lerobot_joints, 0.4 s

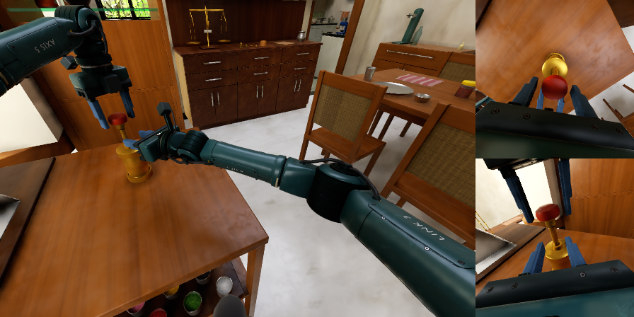R joints 73 -5 -80 62 -132 12 22, 588 262 154, 48 86 -17, 87 -49 0, 40. L joints 105 28 -93 42 -83 103 71, 610 301 205, -1 -1 -100, 84 -55 -1, 64. Torso joints 298. Base. Camera 116 -3 440, 79 -3 -61, -3 -100 0
{"right_j1.pos": 73.2, "right_j2.pos": -5.1, "right_j3.pos": -80.3, "right_j4.pos": 61.8, "right_j5.pos": -131.7, "right_j6.pos": 12.3, "right_j7.pos": 22.1, "right_grip.pos": 37, "left_j1.pos": 105.1, "left_j2.pos": 27.8, "left_j3.pos": -93.2, "left_j4.pos": 41.8, "left_j5.pos": -83.4, "left_j6.pos": 103.0, "left_j7.pos": 71.1, "left_grip.pos": 59, "t1.pos": 298.3, "forward.pos": 0.0, "left.pos": 0.0, "turn_left.pos": 0.0}

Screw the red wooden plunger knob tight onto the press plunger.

{"right_j1.pos": 75.1, "right_j2.pos": -8.3, "right_j3.pos": -83.5, "right_j4.pos": 56.2, "right_j5.pos": -127.6, "right_j6.pos": 9.3, "right_j7.pos": 20.9, "right_grip.pos": 25, "left_j1.pos": 105.1, "left_j2.pos": 27.7, "left_j3.pos": -93.4, "left_j4.pos": 41.9, "left_j5.pos": -83.7, "left_j6.pos": 103.0, "left_j7.pos": 71.2, "left_grip.pos": 54, "t1.pos": 298.4, "forward.pos": -0.1, "left.pos": 0.0, "turn_left.pos": 0.0}
